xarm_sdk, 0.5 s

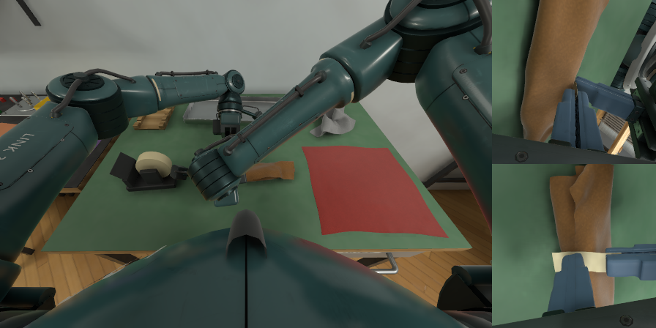R 374 44 846, 55 -1 -84, 83 12 54, 0. L 413 44 866, -75 1 -66, -65 -11 75, 1. Base. Head 0 50. Camera 106 0 1228, 64 0 -77, 0 -100 0
right.set_servo_cartesian([373.6, 43.7, 846.2, 147.2, 4.2, 95.4])
right.set_gripper_position(0)
left.set_servo_cartesian([412.7, 43.8, 866.1, 131.3, 5.1, -86.2])
left.set_gripper_position(11)
base.move(0.0, 0.0, 0.0)
head.move(0.0, 50.0)

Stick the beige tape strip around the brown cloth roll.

right.set_servo_cartesian([373.8, 43.5, 846.3, 147.2, 4.2, 95.4])
left.set_servo_cartesian([413.0, 43.8, 866.5, 131.2, 5.0, -86.2])
left.set_gripper_position(1)
base.move(-0.1, 0.0, 0.0)
head.move(0.2, 49.9)
